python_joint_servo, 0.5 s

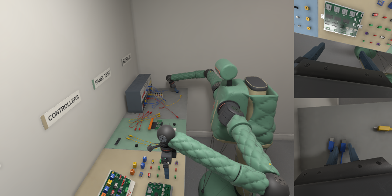R joints 66 88 -75 80 82 -105 158, 524 -913 25, -41 -9 -91, -21 98 0, 31. L joints 117 102 -93 116 -85 113 -165, 456 698 256, 0 0 -100, 0 -100 0, 110. Torso joints 573. Base. Camera 341 1438 987, 23 -89 -40, -97 -20 -10
right.servo_j([1.158, 1.539, -1.305, 1.388, 1.428, -1.827, 2.765])
right.gripper.move(0.031)
left.servo_j([2.041, 1.787, -1.623, 2.023, -1.480, 1.978, -2.884])
left.gripper.move(0.110)
torso.move(0.573)
base.move(0.000, 0.000, 0.000)

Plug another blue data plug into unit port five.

right.servo_j([1.149, 1.536, -1.308, 1.386, 1.430, -1.815, 2.767])
right.gripper.move(0.000)
